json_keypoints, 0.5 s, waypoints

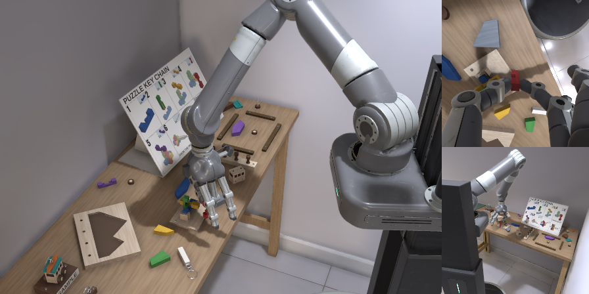R 499 -92 82, -4 5 -100, -58 81 6, 9, tips 0 -17 176, 30 95 176, 0 15 178, -30 96 176. Base. Camera 408 1078 1164, 3 -80 -60, -100 -4 0
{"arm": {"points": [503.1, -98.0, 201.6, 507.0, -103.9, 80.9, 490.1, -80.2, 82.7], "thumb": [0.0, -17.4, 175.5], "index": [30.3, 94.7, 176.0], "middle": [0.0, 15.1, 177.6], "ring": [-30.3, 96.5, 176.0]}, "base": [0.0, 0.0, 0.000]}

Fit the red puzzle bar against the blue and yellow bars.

{"arm": {"points": [508.5, -95.9, 202.5, 508.3, -101.7, 82.3, 503.5, -82.3, 83.0], "thumb": [0.0, -6.8, 171.4], "index": [30.3, 94.8, 176.0], "middle": [0.0, -1.4, 170.4]}, "base": [0.0, 0.0, -0.001]}
